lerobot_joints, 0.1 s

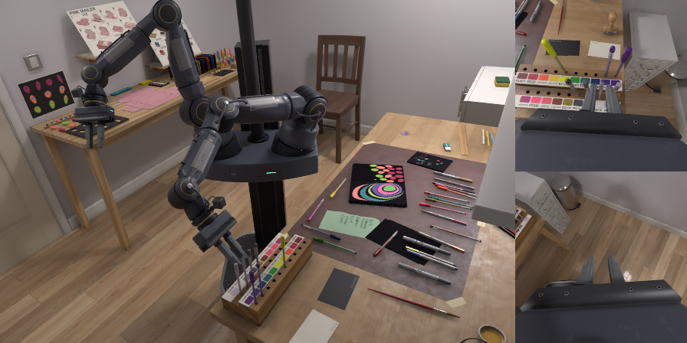R joints 46 -13 -11 113 27 48 -79, 313 -481 347, 60 2 -80, 3 -100 0, 24. L joints -55 96 -68 50 11 66 91, 621 0 146, 35 62 -70, 87 -50 -1, 16. Torso joints 538. Base. Camera 1304 171 820, -85 -12 -51, -8 99 -10
{"right_j1.pos": 45.9, "right_j2.pos": -12.9, "right_j3.pos": -11.4, "right_j4.pos": 113.4, "right_j5.pos": 27.2, "right_j6.pos": 47.5, "right_j7.pos": -79.3, "right_grip.pos": 22, "left_j1.pos": -55.2, "left_j2.pos": 96.2, "left_j3.pos": -67.7, "left_j4.pos": 50.0, "left_j5.pos": 11.1, "left_j6.pos": 65.9, "left_j7.pos": 91.1, "left_grip.pos": 14, "t1.pos": 538.3, "forward.pos": 0.0, "left.pos": 0.0, "turn_left.pos": 0.0}

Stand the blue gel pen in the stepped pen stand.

{"right_j1.pos": 45.9, "right_j2.pos": -12.9, "right_j3.pos": -11.5, "right_j4.pos": 113.4, "right_j5.pos": 27.2, "right_j6.pos": 47.5, "right_j7.pos": -79.4, "right_grip.pos": 22, "left_j1.pos": -57.9, "left_j2.pos": 94.2, "left_j3.pos": -67.0, "left_j4.pos": 50.7, "left_j5.pos": 11.4, "left_j6.pos": 68.0, "left_j7.pos": 90.9, "left_grip.pos": 14, "t1.pos": 538.5, "forward.pos": -0.1, "left.pos": 0.0, "turn_left.pos": 0.0}
